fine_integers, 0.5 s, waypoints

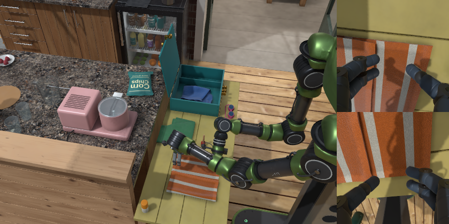R 402 -93 70, 0 5 -100, -6 -100 -5, 40, tips 0 -29 145, 12 28 146, -12 28 146. L 596 -94 70, 0 5 -100, -1 -100 -5, 40, tips 0 29 146, 12 -28 147, -12 -28 146. Base. Camera 438 921 1472, 14 -68 -72, -98 -20 -1
40151,-9275,6965,-30913,999,60,4031,0,-2940,14546,1152,2785,14648,-1152,2819,14647,59649,-9395,6960,-30941,124,31,4019,0,2891,14550,1152,-2843,14674,-1151,-2832,14637,0,0,0

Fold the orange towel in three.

40015,-13538,3192,-31449,545,37,3997,0,-2979,14510,1152,2765,14649,-1152,2784,14640,59759,-13826,3197,-31448,-499,3,3985,0,2884,14555,1152,-2823,14675,-1151,-2875,14645,16,0,0
